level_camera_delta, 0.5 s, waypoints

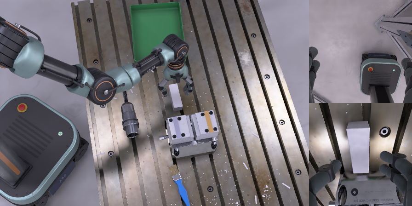R 88 1565 733, 5 97 -26, 98 0 20, 61, tips 0 -39 145, 12 38 147, -12 38 147. L -510 1488 1265, 0 100 0, 83 0 -56, 126, tips 0 75 145, 12 -74 147, -12 -74 147. Camera 1630, 0 92 40, 100 0 0

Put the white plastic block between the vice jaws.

R500516500500500500488t500510499i500493499m500493499 L500500500500500500500
